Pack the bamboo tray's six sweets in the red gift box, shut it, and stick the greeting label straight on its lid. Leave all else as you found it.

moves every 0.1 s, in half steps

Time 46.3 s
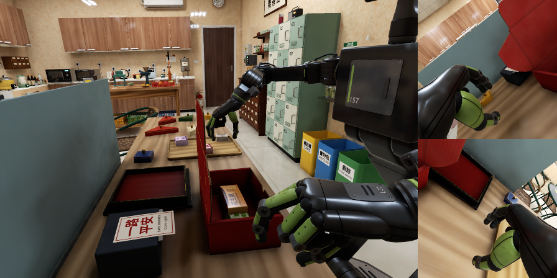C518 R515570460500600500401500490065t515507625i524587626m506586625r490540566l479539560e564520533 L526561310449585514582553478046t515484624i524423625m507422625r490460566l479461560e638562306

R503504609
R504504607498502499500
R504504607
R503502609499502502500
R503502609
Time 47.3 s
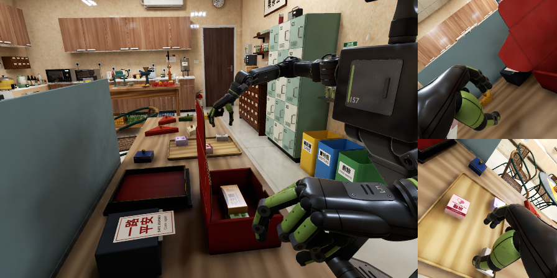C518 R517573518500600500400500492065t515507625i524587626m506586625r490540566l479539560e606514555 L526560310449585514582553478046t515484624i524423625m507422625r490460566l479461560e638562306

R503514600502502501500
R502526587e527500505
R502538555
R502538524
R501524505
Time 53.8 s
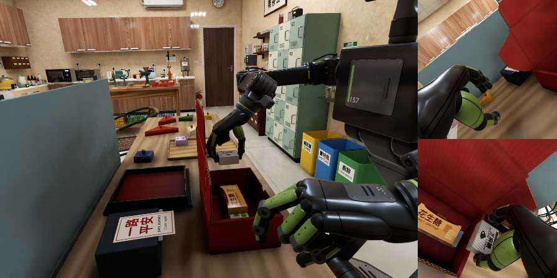C518 R515571407501600500401501489054t515511624i524580625m506580625r490542556l478541551e542523490 L526561309449585514582553478046t515484624i524423625m507422625r490460566l479461560e638562306

R504500416
R503500437
R501498463499498502500
R501498487
R500498500499500502500
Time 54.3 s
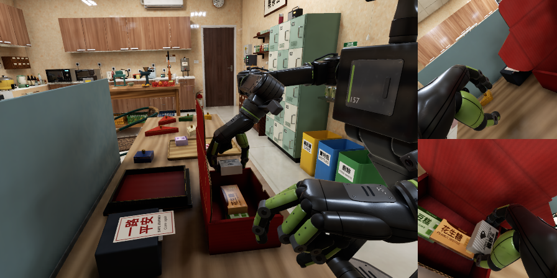C518 R515571394500600500401500488054t515511624i524580625m506580625r490542556l478541551e541523475 L526561309449585514582553478046t515484624i524423625m507422625r490460566l479461560e638562306

hold
hold
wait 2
R504496505
hold
hold
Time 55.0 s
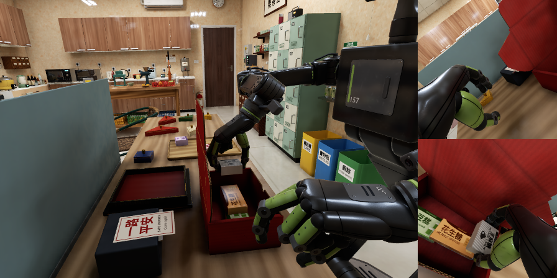C518 R515571395500600500401500488054t515511624i524580625m506580625r490542556l478541551e541523475 L526561309449585514582553478046t515484624i524423625m507422625r490460566l479461560e638562306

R501498503
hold
R501502503
R501514503t501509500i500497500r500501500
R502530504
R502544504
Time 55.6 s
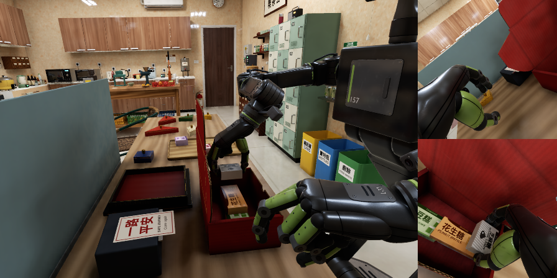C518 R515576395500600500401500488054t516511625i524580625m506580625r490543556l478541551e541525475 L526561309449585514582553478046t515484624i524423625m507422625r490460566l479461560e638562306

R501548503
R502538501
R502528501
R501514503
hold
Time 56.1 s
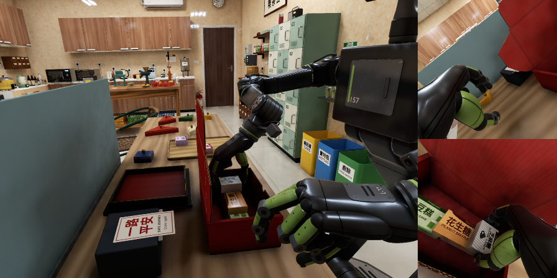C518 R515584395500600500401500488054t516511625i524580625m506580625r490543556l478541551e542530475 L526561309449585514582553478046t515484624i524423625m507422625r490460566l479461560e638562306

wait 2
Rt500504500i500498500m500497500
Rt499500500i500499500m500499500
Rt500498500i500502500m500502500
Rt500496500i500505500m500504500
Rt500495500i500506500m500507500r500499502l500500501
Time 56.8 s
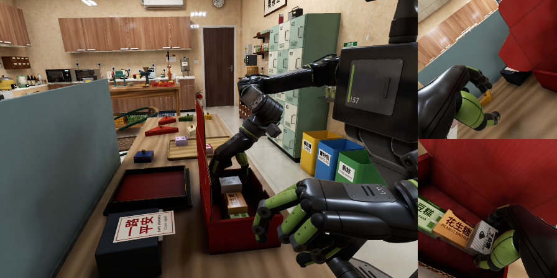C518 R515584395500600500401500488059t516509625i524583625m506582626r490543556l478541551e542530475 L526561309449585514582553478046t515484624i524423625m507422625r490460566l479461560e638562306

Rt500497500r500500504l500499504
Rt500499500m500503500r500499504l500499503
Rt500501500l501498505
R503486502r500497504l501500503
R503466502r500498504l500500502
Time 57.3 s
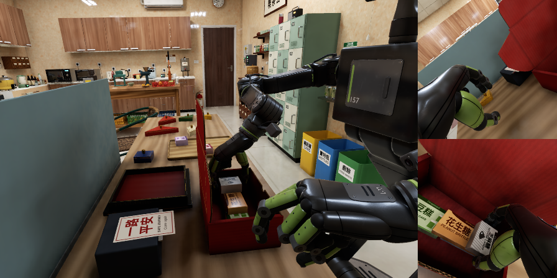C518 R515583395500600500401500488065t515506625i524587625m506587626r490541562l478540557e542529475 L526561309449585514582553478046t515484624i524423625m507422625r490460566l479461560e638562306

R502446513500502500500r500499504l500500502
R501434533500508500500l501499502
R502444559500514500500l501500501
R502468587500518500500l501500501
R500488605501522498500r500500501
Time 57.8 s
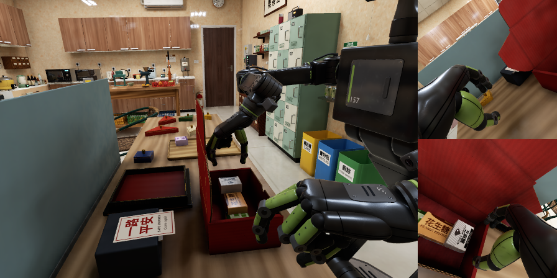C518 R515571406499600500400499497065t515507625i524587625m506587626r490540565l479540559e541523485 L526561309449585514582553478046t515484624i524423625m507422625r490460566l479461560e638562306

R500494609501524498500
R496496607500526500500
R492496607500526500500
R486496606501526498500
R479498606501528498500
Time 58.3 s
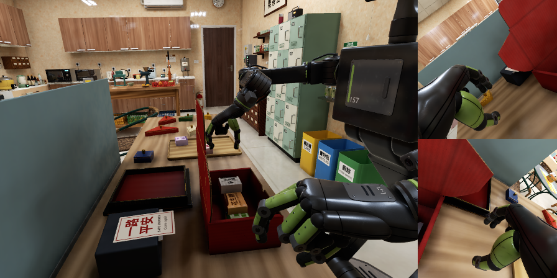C518 R513570435500600500402500521065t515507625i524587625m506587626r490540566l479539560e546522506 L526561310449585514582553478046t515484624i524423625m507422625r490460566l479461560e638562306

R472500605500530500500
R465500602500530500500
R458500598500532500500
R452502597500532500500
R448504595500532500500
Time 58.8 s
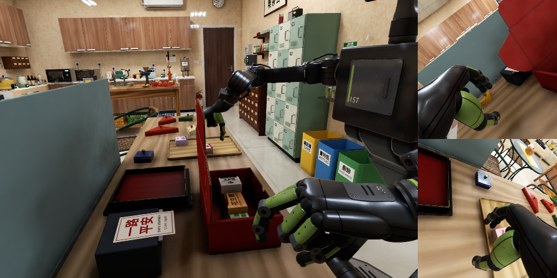C518 R503570462500600500412500548065t515507625i524587625m506587626r490540566l479539560e554521521 L526561310449585514582553478046t515484624i524423625m507422625r490460566l479461560e638562306

R446502594500532500500
R447502592502532501500
R449502593502532501500
R449502593501532503500
R447502592499532502500
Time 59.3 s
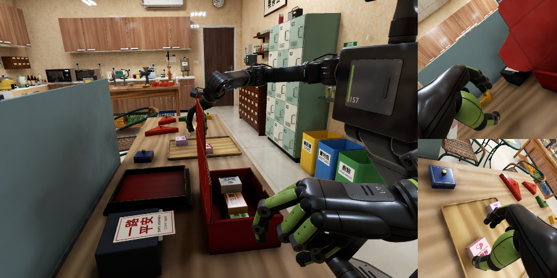C518 R488572487500600500430500572065t515507625i524587625m506587626r490540566l479539560e557521526 L526561310449585514582553478046t515484624i524423625m507422625r490460566l479461560e638562306

R447504592499532502500
R447504592502532501500
R448502590502532501500
R448500590502532501500
R451508585501532503500
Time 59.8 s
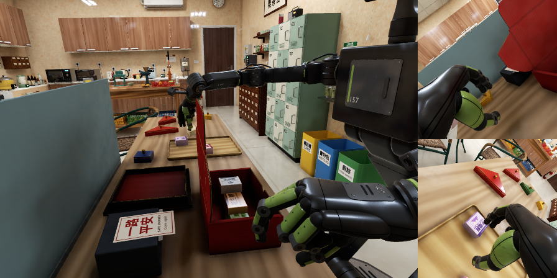C518 R473573512501600500455500589065t515507625i524587625m506587626r490540566l479539560e555521521 L526561310449585514582553478046t515484624i524423625m507422625r490460566l479461560e638562306

R455520576501534503500
R470530554502530501500
R486536527502524501500
R497530510502516501500
R499514502
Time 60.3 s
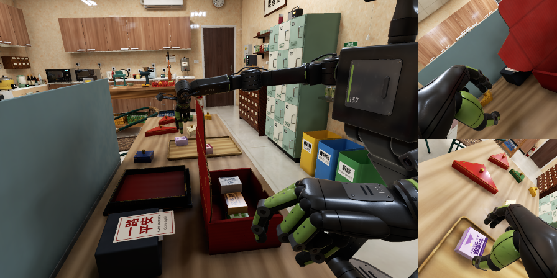C518 R466581524501600500478500598065t515507625i524587625m506587626r490540566l479539560e548524509 L526561310449585514582553478046t515484624i524423625m507422625r490460566l479461560e638562306

hold
hold
hold
R503498499
R504506500
R510522503
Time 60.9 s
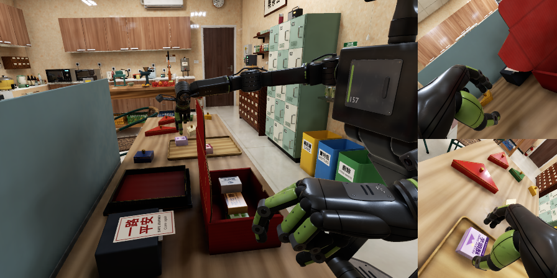C518 R466582524500600500478500598065t515507625i524587625m506587626r490540566l479539560e548525509 L526561310449585514582553478046t515484624i524423625m507422625r490460566l479461560e638562306

R509534505499498502500
R507542504
R503542502
R503536499
R503524499
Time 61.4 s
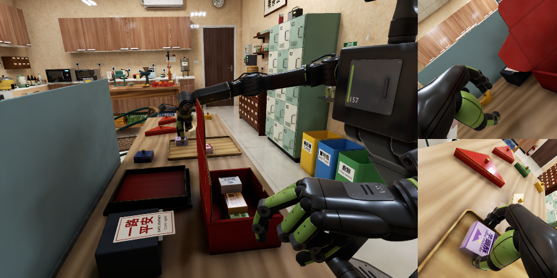C518 R467593525500600500477500597065t515507625i524587625m506587626r490540566l479539560e549530509 L526561310449585514582553478046t515484624i524423625m507422625r490460566l479461560e638562306

hold
hold
hold
R502498501
Rt500503500i500495500m500495500
hold
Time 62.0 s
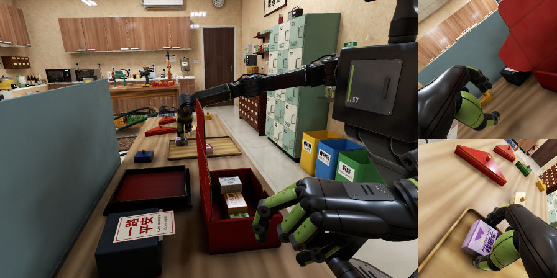C518 R467595525500600500477500597064t515507625i524585625m506586626r490540566l479539560e549530508 L526561310449585514582553478046t515484624i524423625m507422625r490460566l479461560e638562306

Rt500504500i500495500m500495500
Ri500495500m500495499
Rt499504499i500495500m500494499
Rt499499500i499500500m500495500
Rt500503500i499499500m500499500r500500499
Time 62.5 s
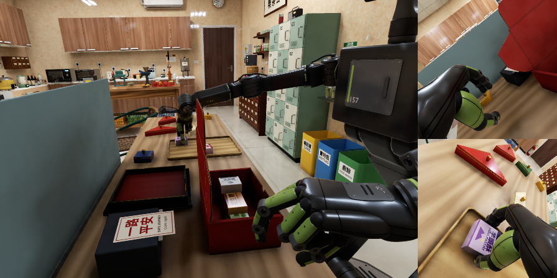C518 R467595525500600500477500597055t515509624i524579625m506579625r490540566l479539560e549530508 L526561310449585514582553478046t515484624i524423625m507422625r490460566l479461560e638562306

Rt501509500i500497500m500499500r500500497l500500498
R503494499t501511500i500496500m500498499
R503476499t501510499i500495499m500495499r500500497l501500497
R502452501500498500500i499494499r500500497
R504426498500490500500r500500497l501500498
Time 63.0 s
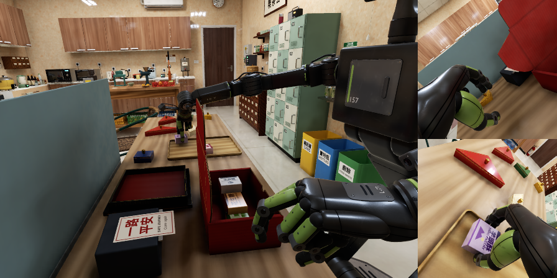C518 R467590524500600500477500597053t515511624i524579625m506579625r490540562l479539556e549528510 L526561310449585514582553478046t515484624i524423625m507422625r490460566l479461560e638562306

R510412492500480500500r500500497l500500498
R517416475500472500500
R527432458500466500500i500495500r500501497l500500498
R539456435500464500500
R549474418498466499500r500501498l500501498
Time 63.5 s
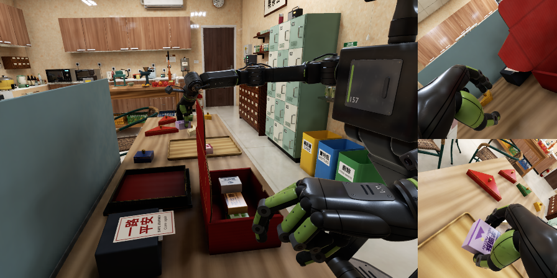C518 R472572516499600500453499588053t515511624i524579625m506579625r490540558l479540553e556520524 L526560310449585514582553478046t515484624i524423625m507422625r490460566l479461560e638562306

R554488406499468497500
R555496405501470498500
R555500407500470500500r500501499l500501499
R555498407498470499500
R554498406498470499500
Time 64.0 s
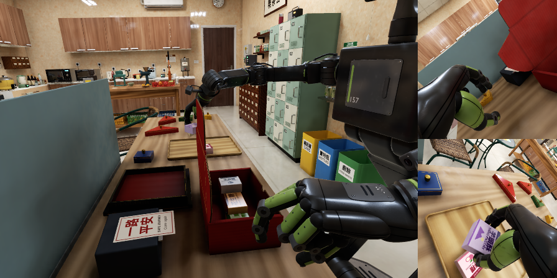C518 R487570491499600501430499571052t515511624i524579625m506579625r490541557l478541552e559520528 L526561310449585514582553478046t515484624i524423625m507422625r490460566l479461560e638562306

R555498405498470499500r499501499l500501499
R555498405499472497500
R554496406501472498500
R554496409500470500500
R554498409498470499500
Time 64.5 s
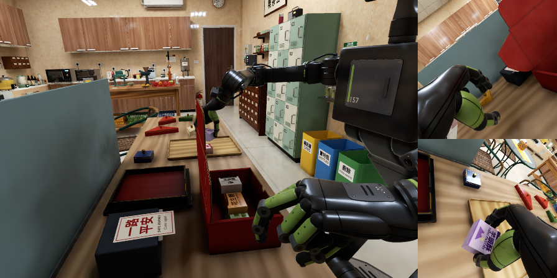C518 R501570465499600501413499549052t515511624i524579625m506579625r490542556l478542551e555521523 L526561310449585514582553478046t515484624i524423625m507422625r490460566l479461560e638562306

R552498405498472499500
R546498404500472500500
R541498401500474500500
R534498399500476500500
R528498398500478500500
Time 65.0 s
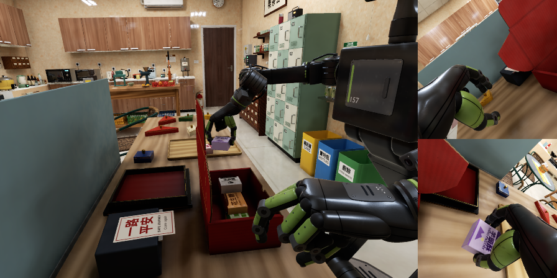C518 R513570439499600500403499526052t515511624i524579625m506579625r490542556l478542551e547522508 L526561310449585514582553478046t515484624i524423625m507422625r490460566l479461560e638562306

R522498397498480499500
R518500396498482499500
R512500398500484500500
R508500397500486500500
R506500396500486500500
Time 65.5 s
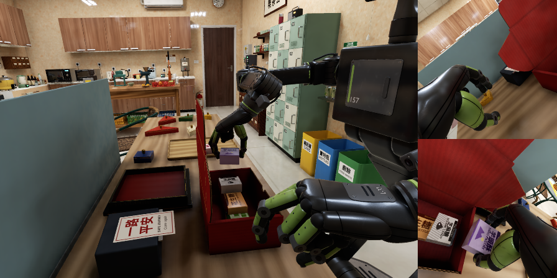C518 R516570410500600501401500510052t515511624i524579625m506579625r490542556l478542551e541522484 L526561309449585514582553478046t515484624i524423625m507422625r490460566l479461560e638562306

R507500395499486502500
R507500395497486501500
R508500397497486501500
R508500397499486502500e516502407
R507498399499486502500e522504408
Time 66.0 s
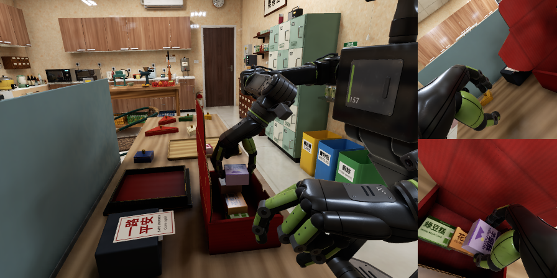C518 R518571381500600500400500497052t515511624i524579625m506579625r490542556l478542551e543522459 L526561309449585514582553478046t515484624i524423625m507422625r490460566l479461560e638562306

R507498406499486502500e526504413
R505498426499488502500
R503500448497492501500
R503498476
hold
